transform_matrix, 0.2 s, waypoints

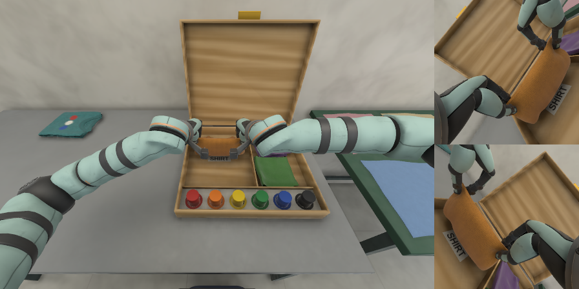R 565 -77 135, 29 0 -96, 93 23 28, 4, tips 13 27 105, 18 43 106, 4 44 106. L 566 66 135, 29 0 -96, -93 24 -28, 4, tips 12 -30 105, 16 -46 106, 3 -46 105. Base. Head 0 35. Camera 184 0 508, 69 0 -72, 0 -100 0
right matrix: -0.220 0.931 0.291 0.565 0.973 0.229 0.001 -0.077 -0.066 0.283 -0.957 0.135; gripper: 0.004; thumb: 0.013 0.027 0.105; index: 0.018 0.043 0.106; middle: 0.004 0.044 0.106
left matrix: -0.235 -0.927 0.291 0.566 -0.970 0.245 -0.005 0.066 -0.067 -0.284 -0.957 0.135; gripper: 0.004; thumb: 0.012 -0.030 0.105; index: 0.016 -0.046 0.106; middle: 0.003 -0.046 0.105
base: 0.000 0.000 0.000
head: 0.001 0.612

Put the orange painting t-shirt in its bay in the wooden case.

right matrix: -0.220 0.934 0.281 0.552 0.973 0.229 0.001 -0.077 -0.064 0.274 -0.960 0.123; gripper: 0.000; thumb: 0.015 0.045 0.099; index: 0.017 0.033 0.101; middle: 0.004 0.037 0.103
left matrix: -0.238 -0.929 0.285 0.554 -0.969 0.246 -0.005 0.066 -0.066 -0.277 -0.959 0.123; gripper: 0.000; thumb: 0.014 -0.048 0.098; index: 0.016 -0.033 0.101; middle: 0.004 -0.041 0.103
head: 0.003 0.612
